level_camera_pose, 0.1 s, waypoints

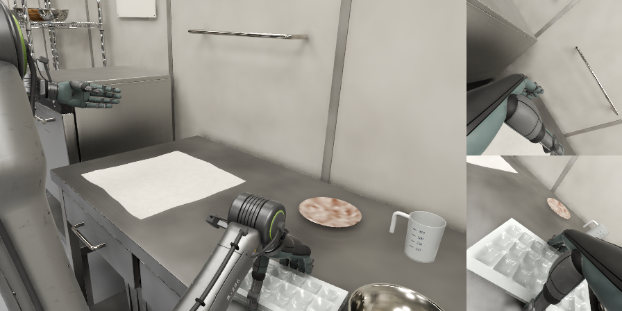R 94 515 622, 0 100 0, 56 0 83, 114, tips 19 -19 144, 25 130 145, 5 128 147, -15 128 144, -33 122 123. L -424 236 1251, 99 8 -13, -11 -20 -97, 114, tips 18 13 147, 25 -124 148, 5 -124 149, -15 -125 145, -33 -123 122. Camera 530, 1 34 94, 100 -2 0
R523629405500600500556500583114t500500500i500500500m500500500r500500500l500500500 L394559563599508487489480403114t500500500i500500500m500500500r500500500l500500500

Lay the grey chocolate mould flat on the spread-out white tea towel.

R523628406500600500556500583114t499532504i499473506m500486502r501491502 L395560563599511489491483402114
